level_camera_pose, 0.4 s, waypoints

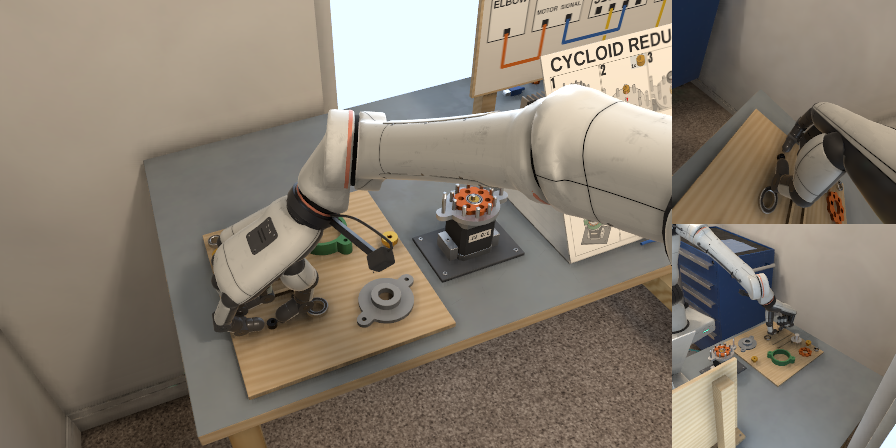R -134 624 491, -5 99 14, -94 1 -35, 5, tips 24 47 155, 25 85 157, 9 63 90, -14 61 80, -32 59 73. Camera 635, -5 67 74, 100 7 0
R467656373495599514406501465005t500500500i500500500m500500500r500500500l500500500

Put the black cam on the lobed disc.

R467656373495599514406501465013t500495500i499507500m499499514r500495511l501497510
